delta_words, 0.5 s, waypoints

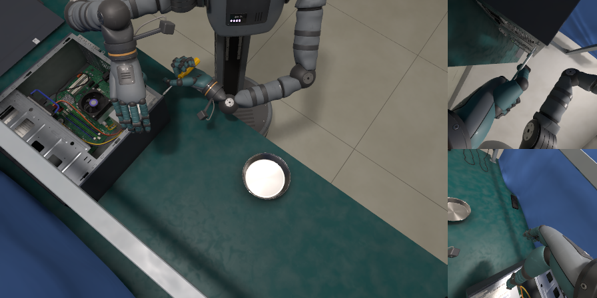R -178 726 385, 0 100 0, 13 0 -99, 96, tips 15 -12 123, 21 106 124, 4 106 125, -13 107 122, -28 104 102. L -123 836 625, -38 -75 55, 75 -59 -29, 0, tips 66 -89 58, 20 -42 63, 4 -43 68, -7 -33 65, -14 -30 60. Camera 1034, 2 93 35, 100 -2 0

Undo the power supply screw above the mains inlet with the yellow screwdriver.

R right 0 tipaway 0 L left 20 down 48 away 16 tipnear 31 tipright 40t494496497i501500500m506506494r497498496l503500500
